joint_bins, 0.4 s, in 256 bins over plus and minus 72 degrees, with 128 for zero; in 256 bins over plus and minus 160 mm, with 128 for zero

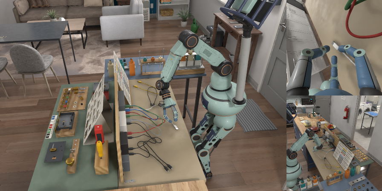R joints -12 37 113 -114 -51 -149, 381 270 909, -19 70 -69, 18 -66 -73, 27, tips 0 -22 147, 19 11 146, -19 11 147. Torso joints 293. Base. Camera 707 1479 1965, -8 -82 -57, -99 11 -2

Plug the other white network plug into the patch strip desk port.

123 133 127 134 132 123 49 128 128 128 128 128 128 128 128 128 128 128 128 128
